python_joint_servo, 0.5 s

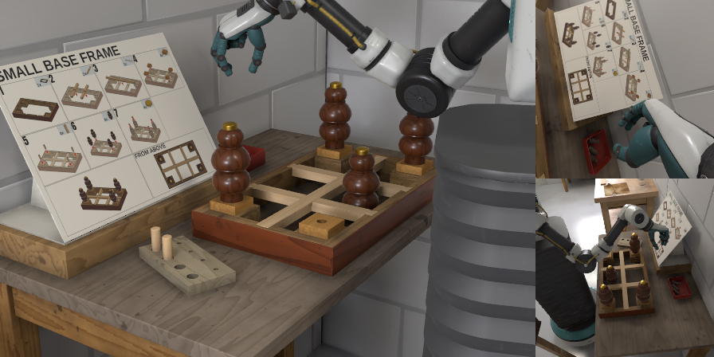R joints 30 29 102 21 -90 -19, 547 -417 257, 10 -35 -93, 96 26 0, 31, tips 15 24 124, 23 69 126, 6 70 125, -10 40 66, -22 39 60. Torso joints 404. Base. Camera 127 1025 566, 23 -91 -34, -97 -24 -1
arm.servo_j([0.530, 0.505, 1.780, 0.372, -1.563, -0.335])
arm.gripper.move(0.031)
arm.move_thumb(0.015, 0.024, 0.124)
arm.move_index(0.023, 0.069, 0.126)
arm.move_middle(0.006, 0.070, 0.125)
arm.move_ring(-0.010, 0.040, 0.066)
arm.move_little(-0.022, 0.039, 0.060)
torso.move(0.404)
base.move(0.000, 0.000, 0.000)

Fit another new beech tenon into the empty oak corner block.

arm.servo_j([0.588, 0.247, 1.940, 0.289, -1.822, -0.322])
arm.move_ring(-0.010, 0.040, 0.065)
arm.move_little(-0.021, 0.039, 0.060)
